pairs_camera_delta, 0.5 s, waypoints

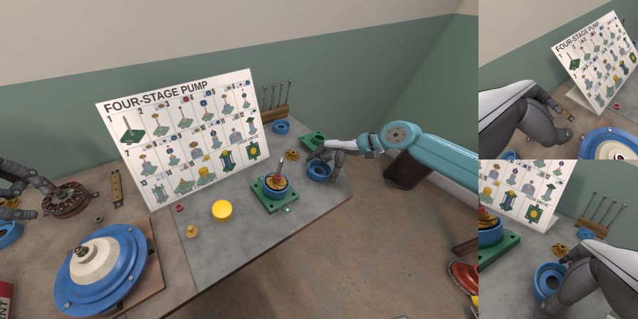R 268 29 601, -30 78 55, -49 -63 61, 64, tips 15 -7 124, 15 99 126, 6 44 74. L -357 73 319, 34 60 72, 20 70 -68, 19, tips 15 -23 124, 15 -70 125, 7 -43 74. Base. Camera 482, 0 -70 -72

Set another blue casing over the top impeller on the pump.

R: position x=+0 y=+0 z=+0 grip=-10 thumb thumb_x=+0 thumb_y=+8 thumb_z=+0 index index_x=+0 index_y=-5 index_z=+0 middle middle_x=+0 middle_y=+0 middle_z=-1 | L: thumb thumb_x=+0 thumb_y=+1 thumb_z=+0 index index_x=+0 index_y=+0 index_z=+0 middle middle_x=+0 middle_y=+0 middle_z=+0 | base forward=+0 left=+0 turn_left=+0.0
